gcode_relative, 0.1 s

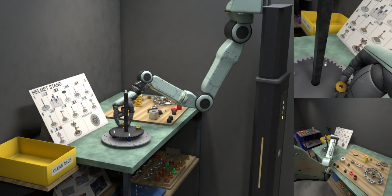R 487 475 65, -20 27 -94, 74 67 3, 13, tips 21 34 148, 21 78 150, 8 54 75, -13 52 67. Camera -607 2163 763, 47 -84 -27, -87 -49 0

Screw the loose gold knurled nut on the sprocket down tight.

G91 G1 X0.1 Y1.0 Z-0.2 A-0.1 B0.1 C7.7 S12.1
